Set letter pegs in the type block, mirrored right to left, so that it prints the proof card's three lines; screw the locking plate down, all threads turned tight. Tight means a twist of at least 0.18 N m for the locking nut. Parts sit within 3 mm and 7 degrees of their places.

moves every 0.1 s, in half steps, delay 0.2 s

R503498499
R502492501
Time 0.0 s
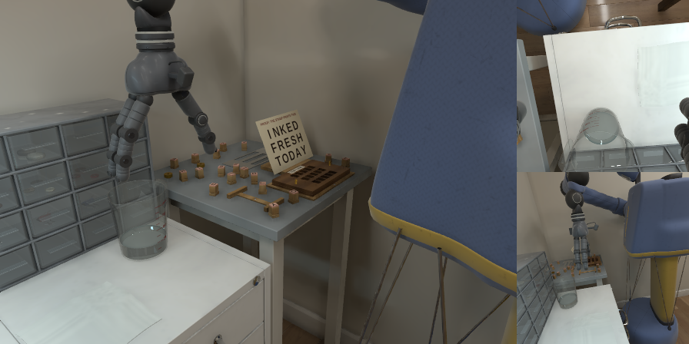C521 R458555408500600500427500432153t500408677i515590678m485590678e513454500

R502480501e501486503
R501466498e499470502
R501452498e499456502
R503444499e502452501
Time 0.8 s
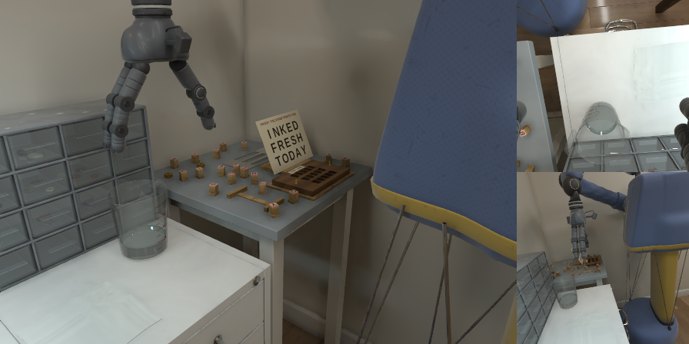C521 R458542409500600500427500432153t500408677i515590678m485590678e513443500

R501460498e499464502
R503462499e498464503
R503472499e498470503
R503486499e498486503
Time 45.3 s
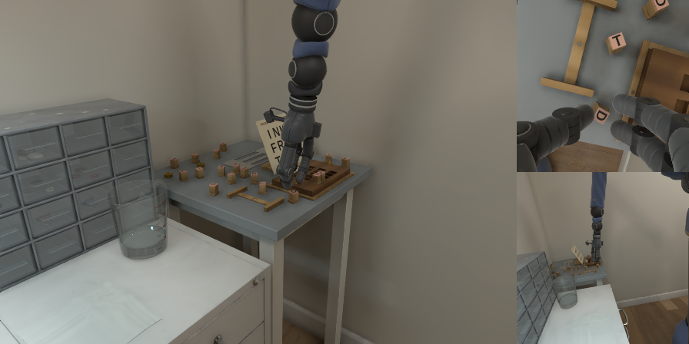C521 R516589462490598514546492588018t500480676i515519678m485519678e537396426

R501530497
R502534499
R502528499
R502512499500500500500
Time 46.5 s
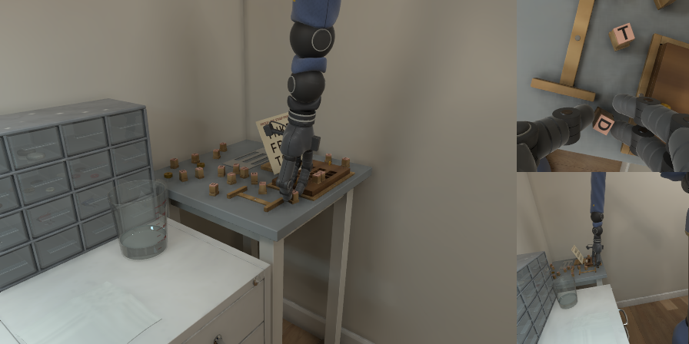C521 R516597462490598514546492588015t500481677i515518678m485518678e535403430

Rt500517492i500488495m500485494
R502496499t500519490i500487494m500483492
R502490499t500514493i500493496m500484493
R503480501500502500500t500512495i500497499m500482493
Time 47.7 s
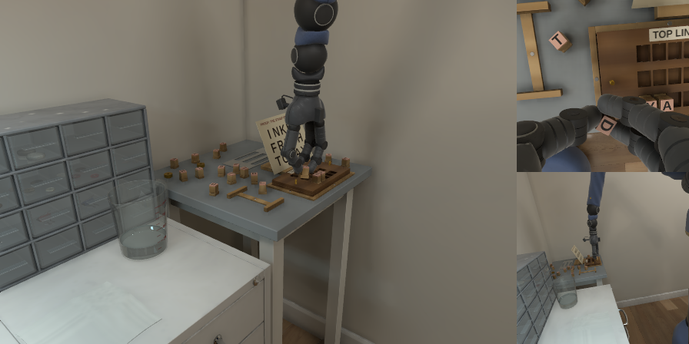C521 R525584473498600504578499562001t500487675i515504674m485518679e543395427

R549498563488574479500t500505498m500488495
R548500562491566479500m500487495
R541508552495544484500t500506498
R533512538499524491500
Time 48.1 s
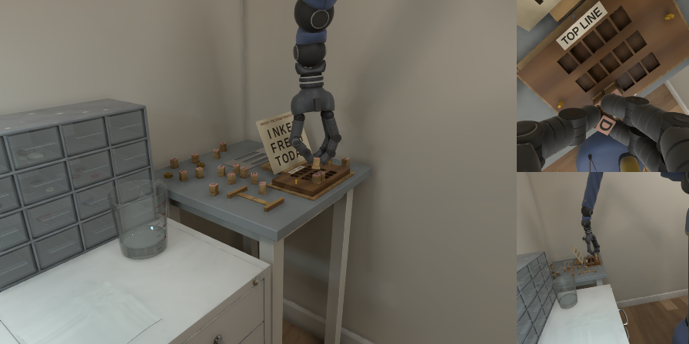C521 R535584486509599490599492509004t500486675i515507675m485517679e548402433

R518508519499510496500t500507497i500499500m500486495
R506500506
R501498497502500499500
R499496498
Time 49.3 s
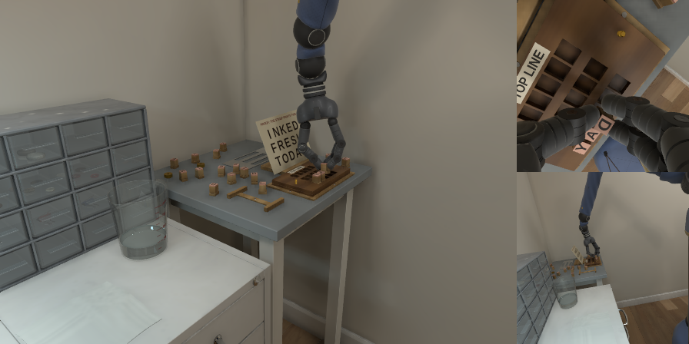C521 R542592494515598484598482487005t500485676i515508675m485516678e546413440

hold
R501498502
R501498502502500499500
R501498497508500497500e495508503
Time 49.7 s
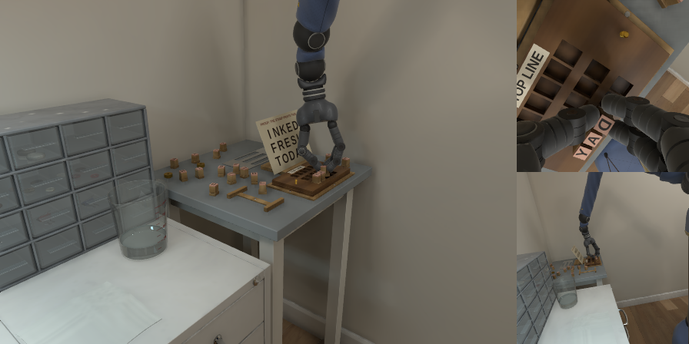C521 R541593495515598484598483487005t500485676i515508675m485516678e546414440

R499500491517500496500e491500497
R498500489521498496500e487496494
R498498489521498496500
R499498488521500496500
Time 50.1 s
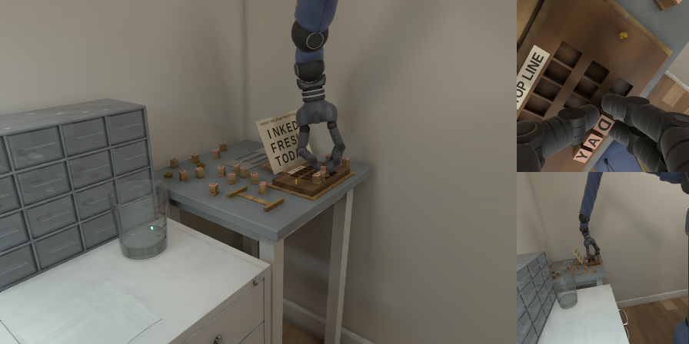C521 R541593494517598490597482486005t500485676i515508675m485516678e545413439

R501500490522500497500
R500498493
hold
hold
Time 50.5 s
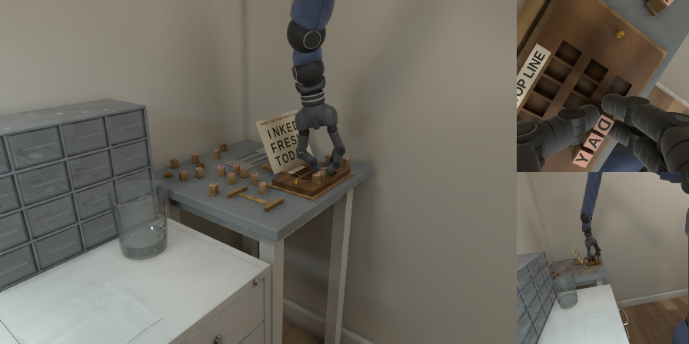C521 R541594493520598506597482484005t500485676i515508675m485516678e543409437

hold
Rt500504499m500494498
Rt500501500m500499500
Rt500499500i500502500m500501500
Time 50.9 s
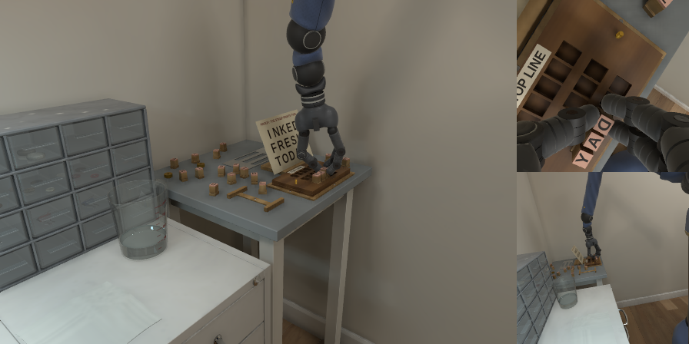C521 R541594493520598507597482484005t500485676i515508675m485516678e543409437

Rt500497499i500503500m500503499
Rt500497499i500504500m500503499
hold
Rt500498501i500503501
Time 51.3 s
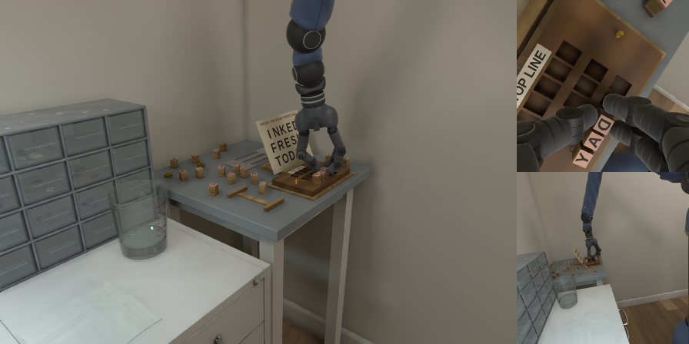C521 R541594493520598507597482484010t500482676i515510675m485518678e543409437

Ri500505502m500500501
Ri500506502m500499500
Ri500505502m500499500
R502494499
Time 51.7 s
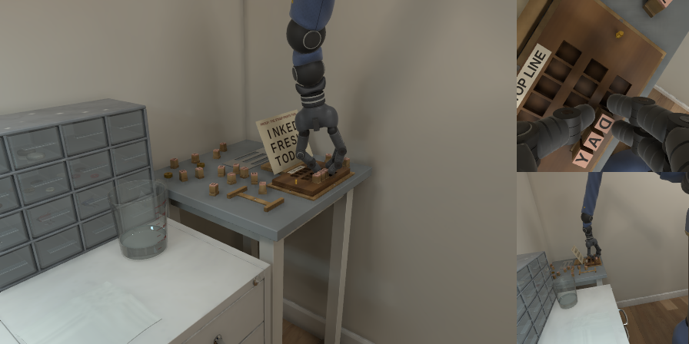C521 R541594493520598507597482484015t500480677i515514676m485520678e543409437

R502490499i500502501
R501484497
R499476498
R489468495
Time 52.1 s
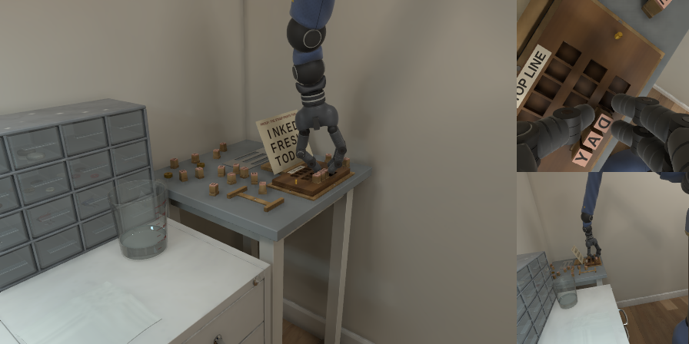C521 R541593493520598507597482484017t500480677i515518678m485520678e543409436

R470464491
R442468485503498501500
R408476477501494502500t500499500
R385486471501492502500
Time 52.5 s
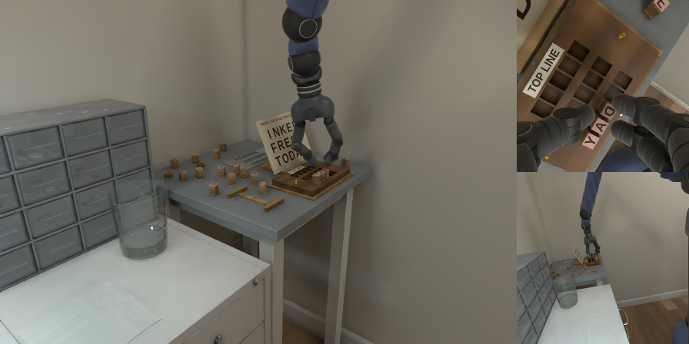C521 R537586492519598507597482484017t500480677i515519678m485520678e543404434

R376494469501492502500
R375498470499490503500
R374500473501488504500e465532509
R376500483502488506500
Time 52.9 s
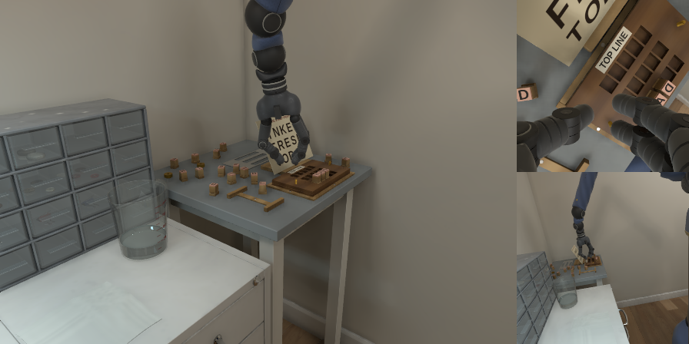C521 R512584486518598509598483489018t500479677i515519678m485520678e537403431

R376500498502486506500
R381500523501486504500
R391502553502486503500
R413504582503488505500
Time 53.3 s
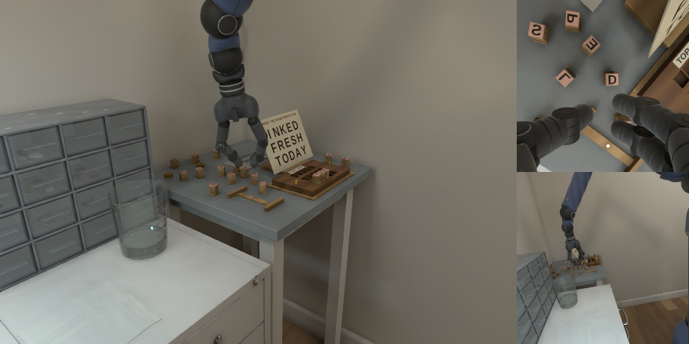C521 R485584484514598511599486499018t500479677i515519678m485520678e529408432

R436502602503488505500
R457498617504486507500
R475496625504486507500
R487498629503488505500
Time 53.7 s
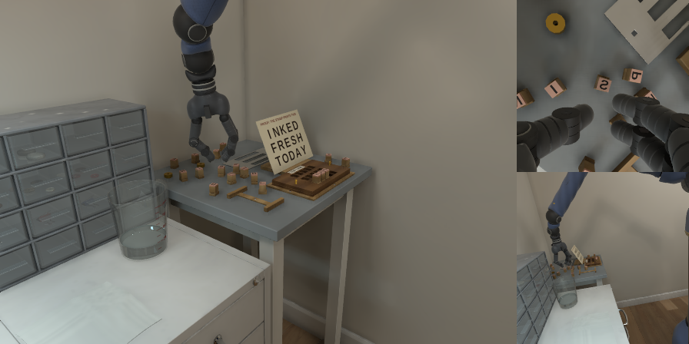C521 R467586503511599513599488508018t500479677i515519678m485519678e520420434

R488500630503488505500
R491504624505490504500
R492504611505492504500
R495506590
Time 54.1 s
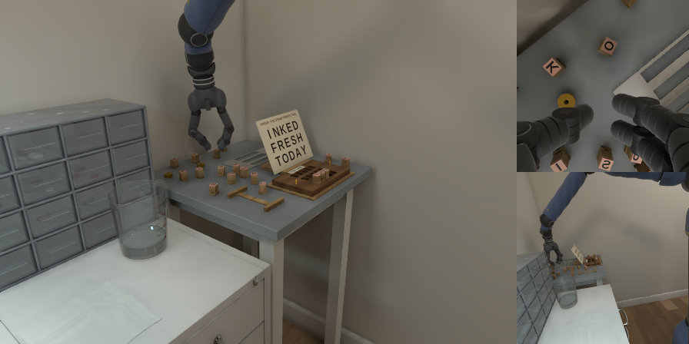C521 R462587533506599515598491517018t500479677i515519678m485519678e514438440

R495508565504496502500
R500508540
hold
hold
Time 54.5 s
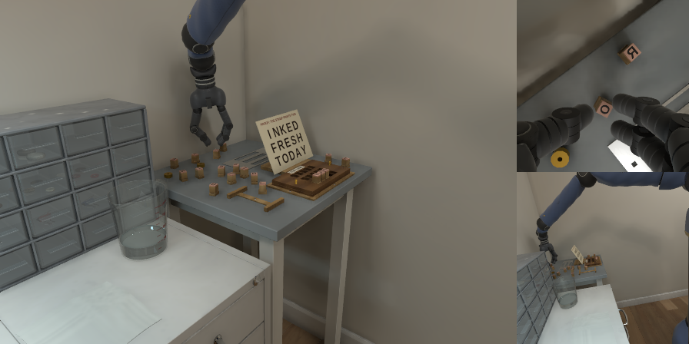C521 R460589547505599516598492519018t500479677i515519678m485519678e512450442

hold
R503496498
R503502498t500499500i500502500m500501500
R504512495501498502500
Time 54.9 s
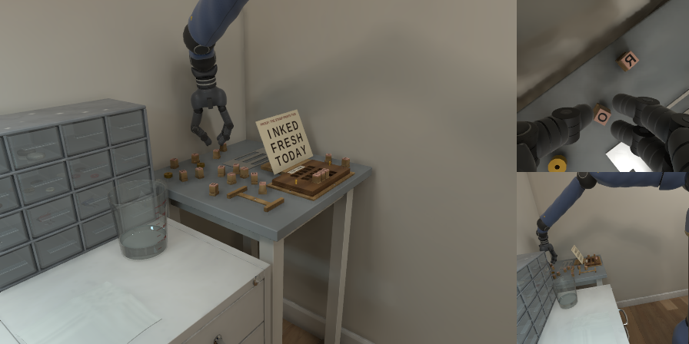C521 R461589549505598517598492519018t500479677i515519678m485519678e512452443

R506518494
R506520494500498500500m500501500
R505520497500498500500
R505520497
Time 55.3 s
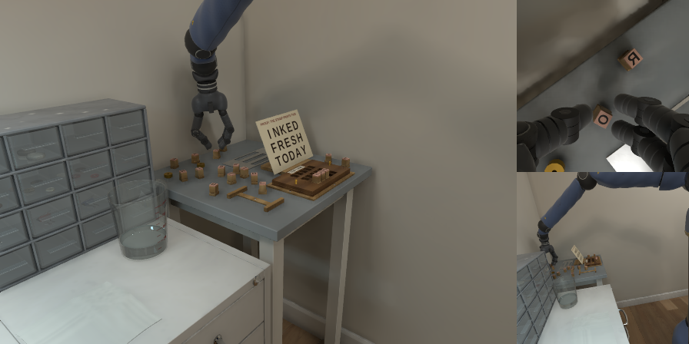C521 R461593548504598517598492520020t500478677i515520678m485520678e513453443

R505514497
hold
hold
hold
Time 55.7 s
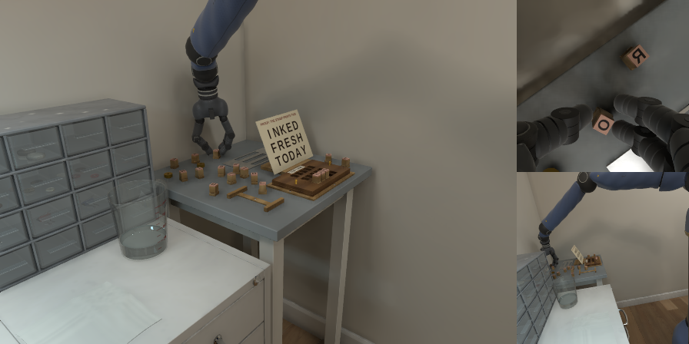C521 R461597548504598517597492521021t500478677i515521678m485521678e512457444

hold
hold
R503494493
hold
R504494495
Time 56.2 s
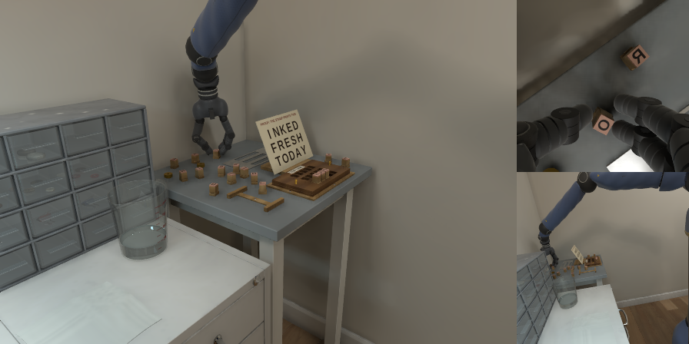C521 R461597548504598517597492521021t500478677i515521678m485521678e512457444

hold
hold
Rt500505500i500496500m500496500
Rt500506500i500495500m500495500
Rt500506500i500495500m500495500
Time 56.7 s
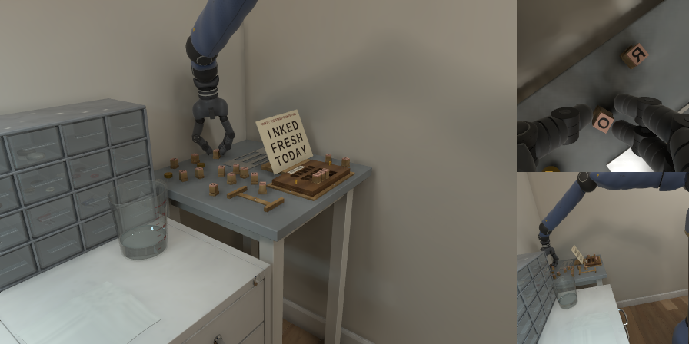C521 R461597548504598517597492521020t500478677i515521678m485521678e512456444

Rt500502500i500499500m500499500
Rt500509496i500494498m500493497
Rt500516492i500489495m500487494
Rt500516492i500489495m500486494
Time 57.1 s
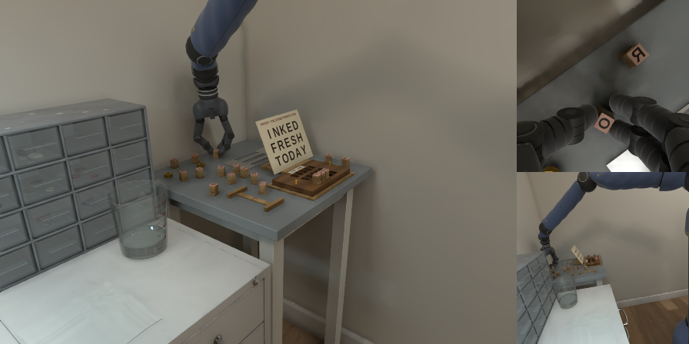C521 R461597548504598517597492521011t500483677i515516678m485518679e512456444

R502488496t500513494m500485494
R503480493m500483494
R506468477i500498500m500482493
R511462455498502501500
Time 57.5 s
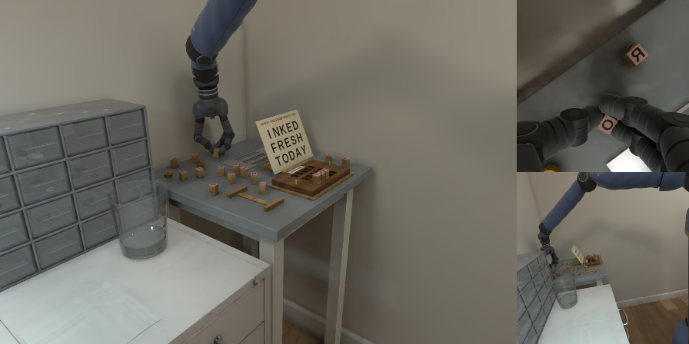C521 R461596548504598517597492521001t500488675i515505673m485518678e512456444

R518460421496504501500
R522466392494506499500e521428488
R527474377492508498500t500510496i500501500m500483494
R528480371489510498500
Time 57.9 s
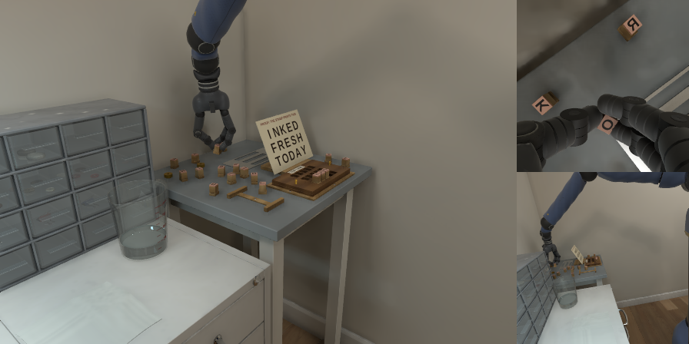C521 R463589536504599516598493519000t500488675i515504673m485518678e515442441

R530486375489512498500t500509497i500501501
R534488374488512496500i500501501m500484494
R549488379488514496500
R565486392488514496500t500508497i500502501m500487496
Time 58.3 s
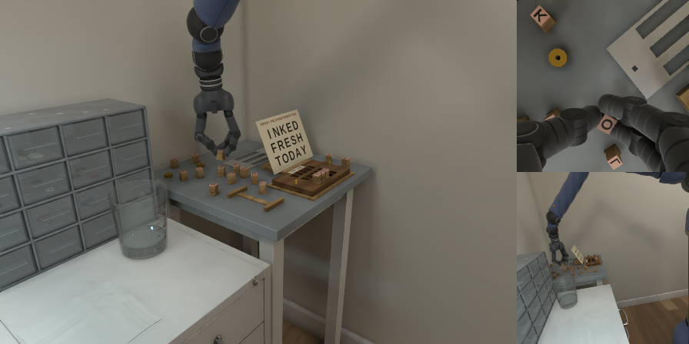C521 R469586509506599510599493512002t500487675i515505674m485518678e522424437

R590484414485514496500t500506497m500488496
R611482439485514496500t500505498i500503501m500489496
R624484471485514496500t500504498i500503501m500490496
R629486499488514496500i500503501m500489496
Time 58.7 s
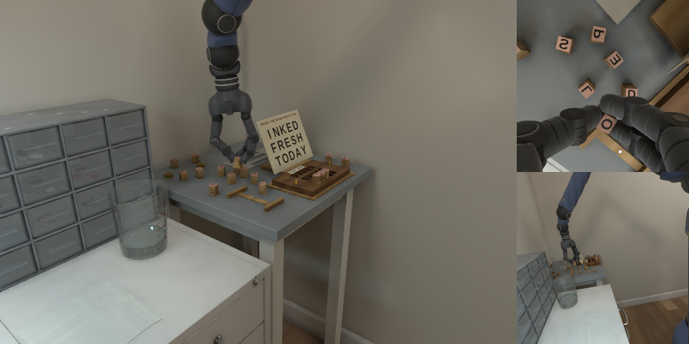C521 R485583488509600501600491503003t500487676i515506675m485518679e530411434

R631486521488514496500e547500512
R629488532489512495500t500507498i500499500m500488496e542510516
R627490541489510495500t500508497i500498499m500487495
R625494540491510494500
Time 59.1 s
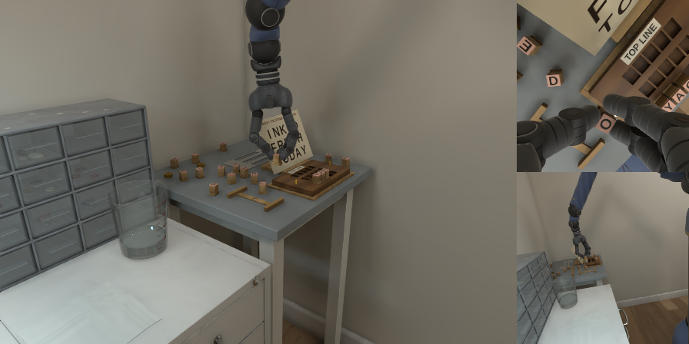C521 R512581488511599492599489494005t500486676i515509676m485517678e542405434

R615502537492510496500
R597510532495506496500
R569520521498504497500t500507498
R545524514i500500501m500488496
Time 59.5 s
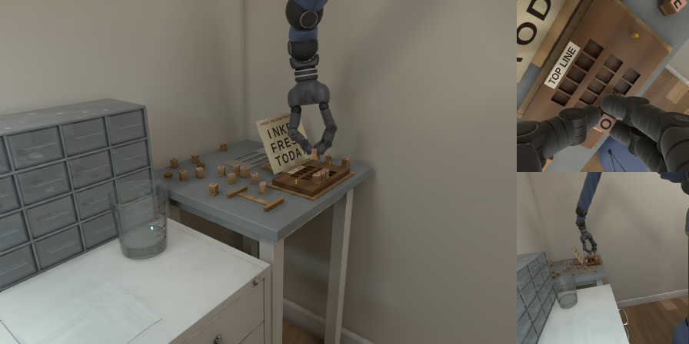C521 R537581496513598485598485488004t500486676i515507675m485517678e550406436

R519518504
Rt500506497i500501500m500489496
Rt500504498i500502500m500491496
Rt500503499i500503501m500492497
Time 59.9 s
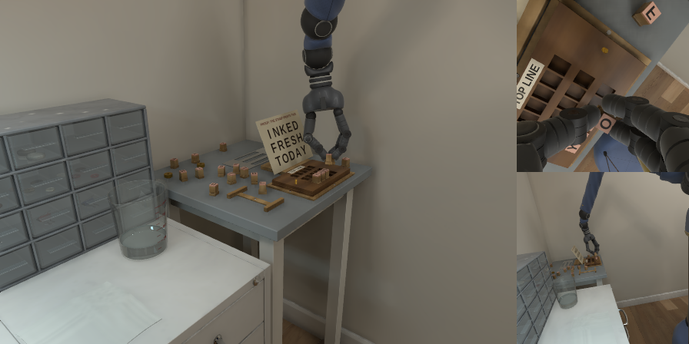C521 R545586499514598484598484487004t500486677i515508676m485517678e552410439

R501496497
Rt500506497i500500501m500490496
R500498500i500499500
Rt500506498m500490497
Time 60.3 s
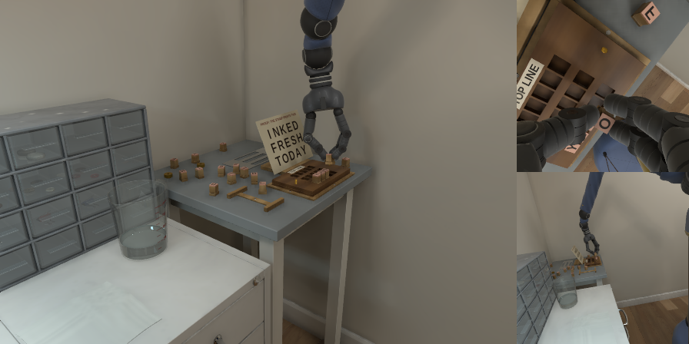C521 R545586499514598485598484487006t500485677i515510676m485517678e552410439

R499498498t500506498
Rt500507497i500499499m500489496
Rt500507497
Rt500506498m500491497
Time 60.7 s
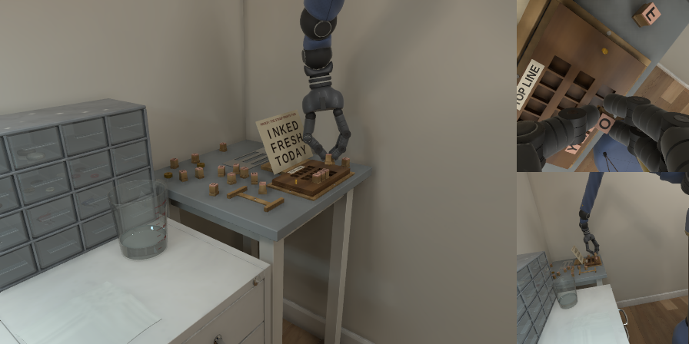C521 R545586499514598484598484487006t500485676i515509676m485517678e552410439

R501504497m500490496
R499516496504498502500
R498524494
R498522494
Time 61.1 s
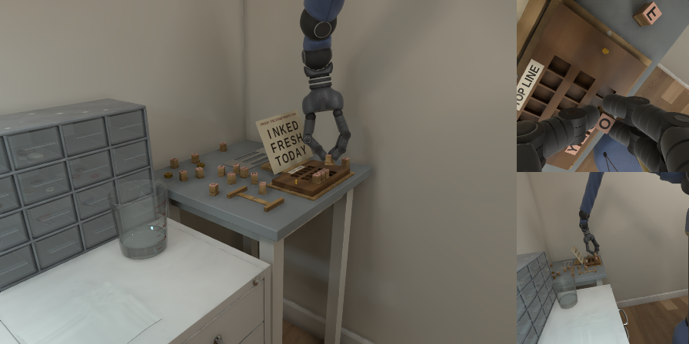C521 R545587499514598485598484487005t500485677i515508675m485516678e552411439

R500518493
R501512494
R501506497
R501500502
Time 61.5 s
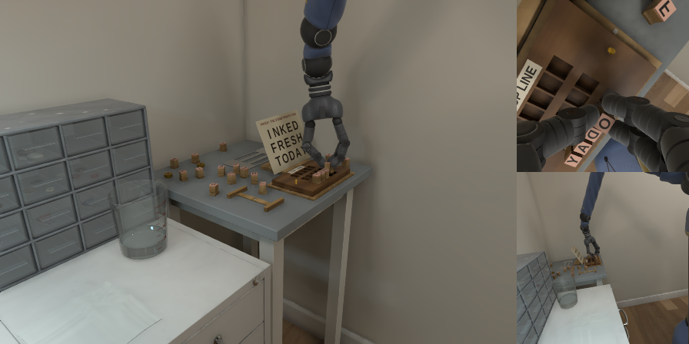C521 R545592498513598486598485487005t500485677i515508675m485516678e551413441

R499498503
R499498503
R500498500506500498500e499510506
R499498496513498498500
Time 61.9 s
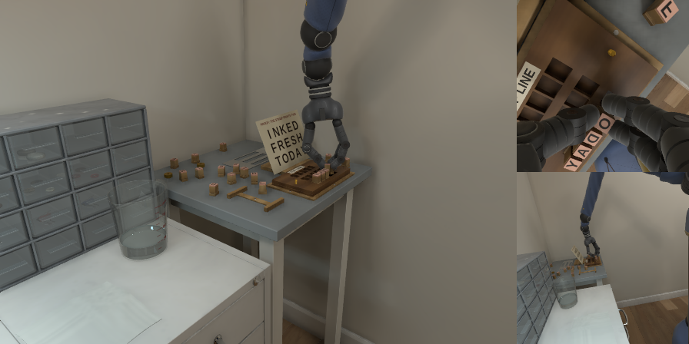C521 R545593499513598486598485487005t500485677i515508675m485516678e551415441

R498498489519498497500i500501501m500491497
R498498487521500496500
R498498487521500496500
R499500488522500497500
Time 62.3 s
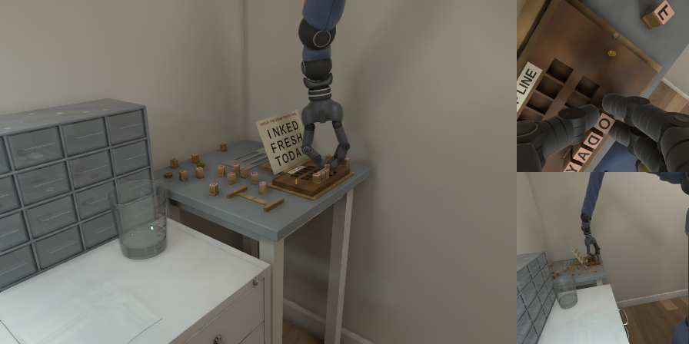C521 R545593498515599498598484486006t500485677i515509676m485516678e550411439

R499500491518500498500t500506498m500492497
R501496494509500499500t500505498i500501500
hold
hold
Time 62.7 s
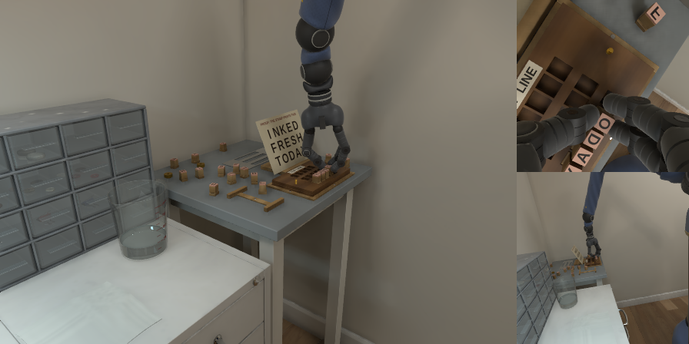C521 R545593497517598509598485484006t500485677i515509676m485516678e549409438

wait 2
Rt500504499m500493498
Rt500501499m500498499
Rt500499500i500501500m500501500
Rt500498500i500502500m500502500
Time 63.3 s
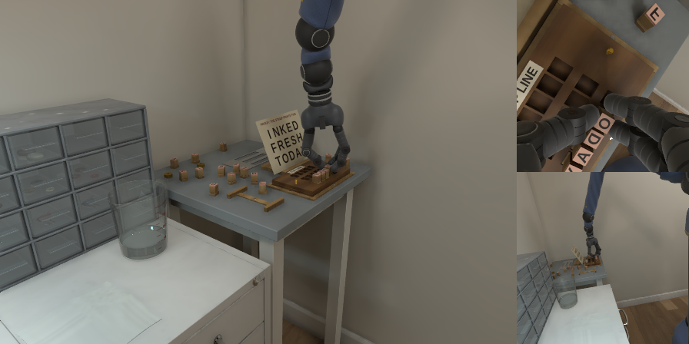C521 R544593497517598510598485484007t500485677i515510676m485517678e549409438

Rt500497500i500504500m500503500
Rt500497500i500504500m500503500
Rt500497500i500504500
Ri500504501m500499500
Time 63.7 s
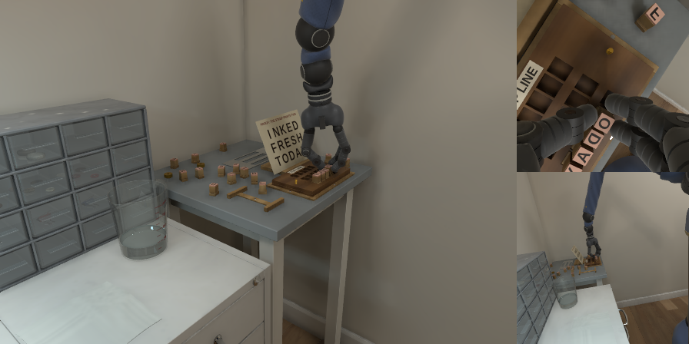C521 R544593497517598510598485484011t500482677i515512676m485519678e549409438

Ri500504501
Ri500503501
Ri500502501
R502494499
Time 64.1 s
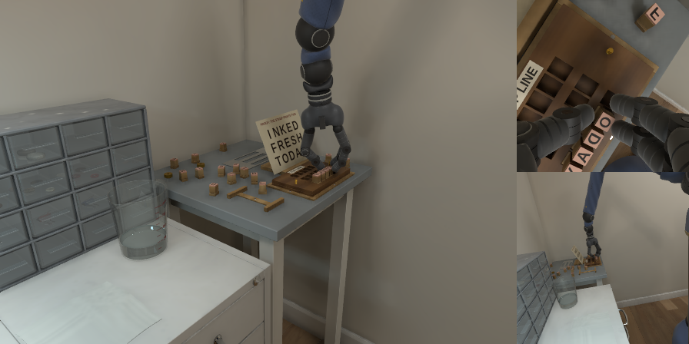C521 R544593497517598510598485484017t500479677i515517677m485519678e549409438

R500488500
R499478498
R497472495
R481464489500496500500
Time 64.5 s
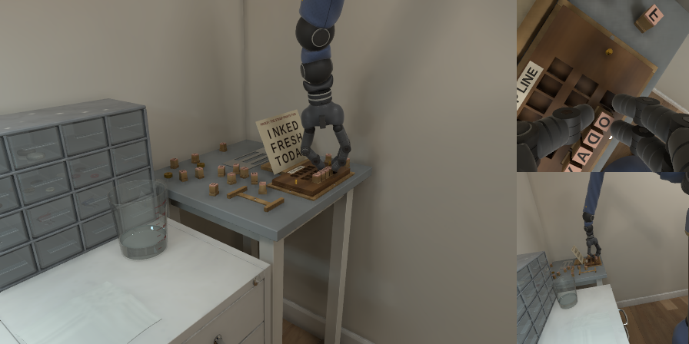C521 R544592497517598510598485484017t500479677i515519678m485519678e549408437

R458462480501490502500
R425472466501476504500
R397488453499462506500e476496492
R384500447500452507500
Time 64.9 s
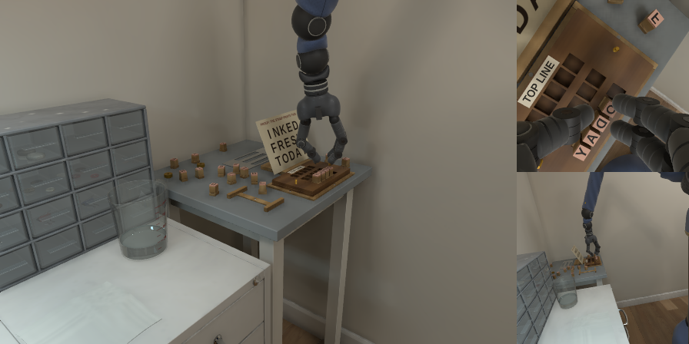C521 R540586495516598511598485487017t500479677i515519678m485519678e549403434

R383506446503446508500
R392510449503450508500
R403512454502460506500
R425516466502476503500
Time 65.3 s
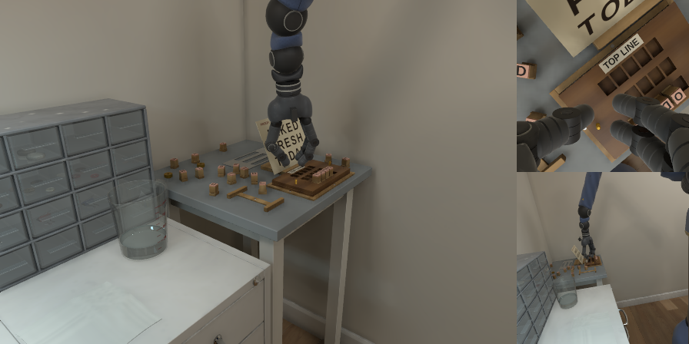C521 R513586483506599516596490525017t500479677i515519678m485519678e541401431

R447518475502488503500
R474512486
R495502496499498503500
hold
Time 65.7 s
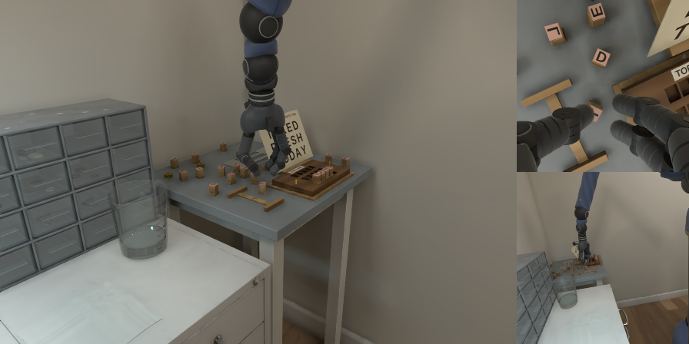C521 R499589477502598518591491540017t500479677i515519678m485519678e537404431

R503494498500500500500
R502496499
hold
hold
